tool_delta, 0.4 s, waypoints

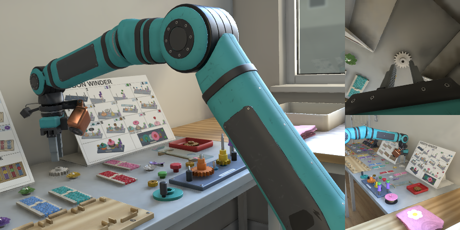R -360 255 1038, 0 100 0, -6 0 100, 35. Camera 311, -1 15 99, 100 6 0

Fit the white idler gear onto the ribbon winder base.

R499501533500500503500
